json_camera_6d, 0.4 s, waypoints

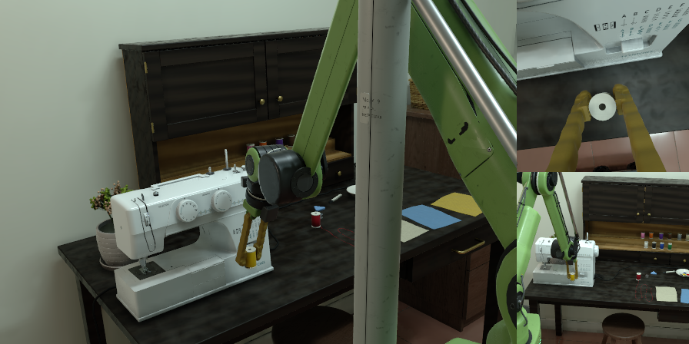R -22 195 1217, -17 83 53, 79 -21 58, 27. Camera 649, -5 -95 -30
{"arm": {"position": [-0.022, 0.195, 1.217], "rotation": [-0.592, -0.512, 0.623, 0.789, -0.209, 0.578], "gripper": 0.027}}

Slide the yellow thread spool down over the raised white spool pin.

{"arm": {"position": [-0.029, 0.051, 1.180], "rotation": [-0.591, -0.517, 0.619, 0.789, -0.211, 0.577], "gripper": 0.000}}
